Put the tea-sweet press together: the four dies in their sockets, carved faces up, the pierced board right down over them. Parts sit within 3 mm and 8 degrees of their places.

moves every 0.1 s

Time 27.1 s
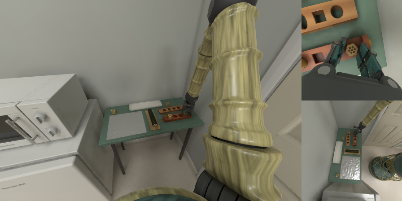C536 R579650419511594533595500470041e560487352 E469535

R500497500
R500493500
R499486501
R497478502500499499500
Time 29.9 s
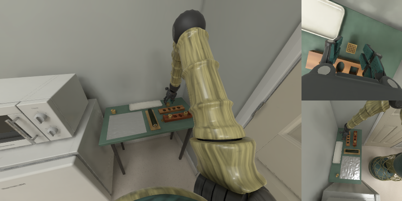C536 R546650458491594532596500528060e536502365 E469535

R500510500
hold
R499500499
hold
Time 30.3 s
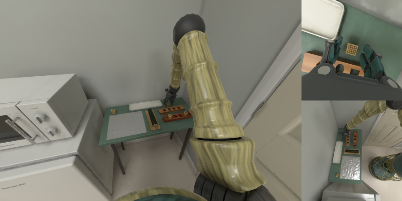C536 R545653458491594532596500528060e537504367 E469535

hold
R500499500500500500460
R500499500500500500460
R500500500500500500461
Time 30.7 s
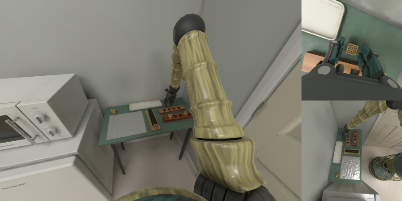C536 R545653458490594532596500528036e537503367 E469535

hold
hold
hold
R500499499
R500495499
